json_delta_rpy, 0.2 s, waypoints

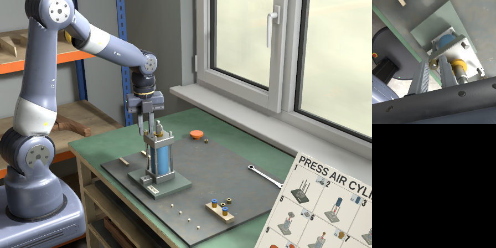R 446 56 194, 0 0 -100, 94 -33 -1, 20. Base. Camera -233 -1166 826, 52 76 -40, 82 -57 -2

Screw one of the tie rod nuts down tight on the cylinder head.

{"arm": {"position": {"x": -0.2, "y": 0.3, "z": 0.0}, "rotation": {"roll": 0.0, "pitch": 0.1, "yaw": 27.5}}, "base": {"forward": 0.1, "left": 0.0, "turn_left": 0.0}}
